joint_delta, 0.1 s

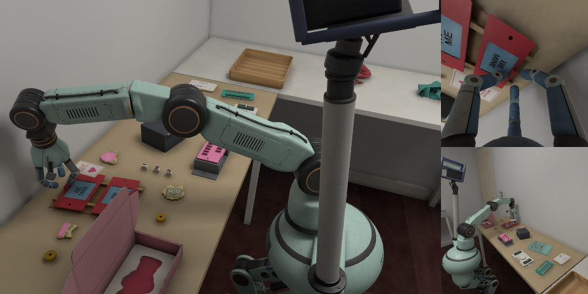R joints -21 50 38 -14 84 14, 622 187 915, 3 -18 -98, 99 15 0, 27, tips 0 -22 147, 19 11 146, -19 11 146. Torso joints 178. Base. Camera 16 793 1595, 21 -79 -58, -95 -30 7

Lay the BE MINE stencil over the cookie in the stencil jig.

R503501506500492499499t500500499i500500500m500500500 B500500500
